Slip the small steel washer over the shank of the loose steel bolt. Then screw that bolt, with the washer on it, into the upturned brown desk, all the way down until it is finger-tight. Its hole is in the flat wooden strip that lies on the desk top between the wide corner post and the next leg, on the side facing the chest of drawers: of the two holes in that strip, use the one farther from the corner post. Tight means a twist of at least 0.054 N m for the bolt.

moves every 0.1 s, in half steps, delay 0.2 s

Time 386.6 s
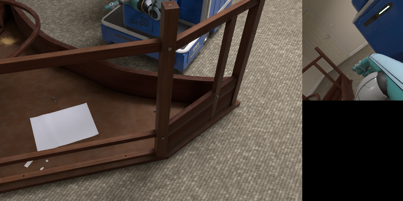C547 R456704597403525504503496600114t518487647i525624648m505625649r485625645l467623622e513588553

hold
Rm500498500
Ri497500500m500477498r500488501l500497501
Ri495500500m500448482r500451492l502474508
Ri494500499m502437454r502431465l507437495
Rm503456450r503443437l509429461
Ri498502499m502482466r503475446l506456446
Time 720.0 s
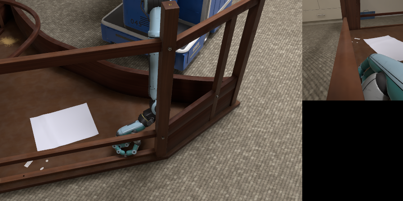C547 R478813460492580440401500513000t520543628i523565630m508553575r488551566l474549560e509680555

R495500497500450500500t500498500i500502500e458472508
R494500499500432500500t500496500i499504500e439472520
R496500501500428500500t500496500e434482532
R497502502502434499500m500500501r500500501l500500501
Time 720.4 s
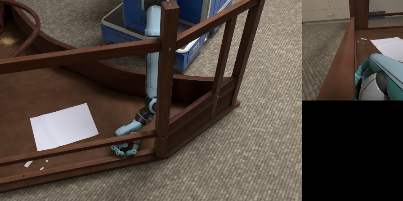C547 R477813459502580439400500496001t520541628i522567630m508553575r488551566l474549560e506677554

R497502502500438497500t500501500i500502500m500499506r500499502l501497503
R496500501500440497500m500499507r500498507l501498506
R496500501499442498500t501502500m500500507r500498505l500499504
R494500499500444500500m500500507l500500506e443516531
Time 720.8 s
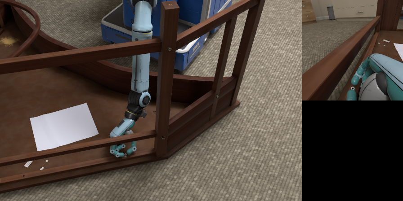C547 R478813459525580445409500459005t520539629i521570630m508552579r488550568l474547562e496675559

R494502499500446500500m500500506r500498504e441506506
R494500499500446500500l501499504e438496480
R497500500500446497500t500501500r500499503l501500502e438494473
R498500501500450497500r500500502e443498477
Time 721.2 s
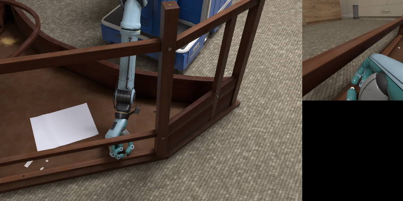C547 R478813459540580456427499432004t521540629i522571630m508552587r488547575l474547569e486677565

R498500501500466497500r500501502
hold
Rr500501501
hold
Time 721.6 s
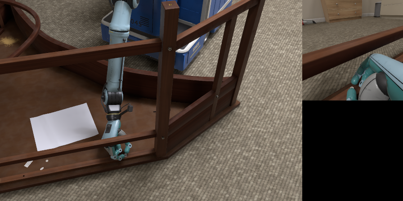C547 R478813460551580468446500416003t521541628i522571630m508552588r488547578l475547571e478677561

R499498498500498500500
R500500500
hold
Ri500499500
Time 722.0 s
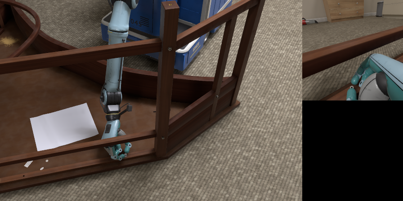C547 R478813460551580468448500415003t521541629i522571630m508552588r488548578l475547571e477677561

Rt500504500i500496500
R500500500500502500500t500505500i501494500
Rt500505499i501494499
Rt500499499i501494499
Rt500502498i500497498
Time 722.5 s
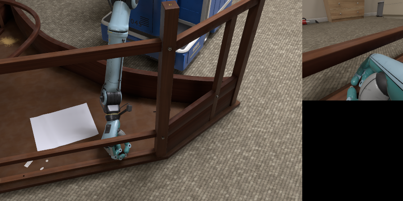C547 R478813460551580469448500415000t521544629i522568630m508552588r488548578l475547571e476677561

R502500499500502500500t501508496i501493496m500500497r500500497l500500498
R501500502t502513493i502490493m500500496l500500497
Rt502514493i503488493r500500496l501500497
R501500502500512500500t501512494i502489494m500500496r500500497l501501497
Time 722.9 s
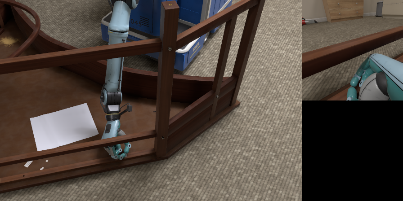C547 R478813460551580468447500415000t521543628i522566630m508552586r488548577l475547570e477677561

R503498500500530500500t501510495i500490494m500500496r500500497l501501497
R503498500500546500500t502511495i499489493m500500496r500500497l500501497
R504500502500554500500t503513493i502488492m500500496r500501497l500500497
R505500503500556500500t503514493i503487492m500500496r500501497l500500497e560492495
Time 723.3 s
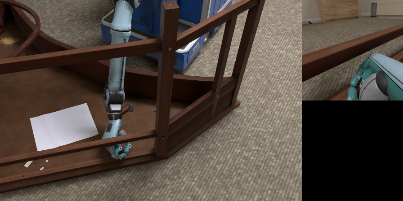C547 R478813460548580463439500421000t520544628i522566630m508552581r489548573l475548566e479677561

R505500503500558500500m500500497r499501497l500501497e561488480
R504500502501560502500m500501497r499501497
R506500501501562502500
R504500499501566502500
